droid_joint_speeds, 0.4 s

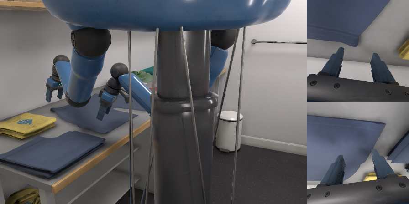R joints -50 17 114 0 -105 -11, 404 173 874, 29 34 -90, -86 50 -9, 60. L joints 12 42 73 -12 -91 25, 719 401 888, 35 29 -89, -64 77 0, 60. Torso joints 564. Base. Camera -758 268 1273, 92 -26 -29, -28 -96 -2

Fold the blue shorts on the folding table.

[0.00, 0.00, 0.00, 0.00, 0.00, 0.00, 0.36, 0.00, 0.00, 0.00, 0.00, 0.00, 0.00, 0.36, 0.000, -0.004, 0.033, -0.038]
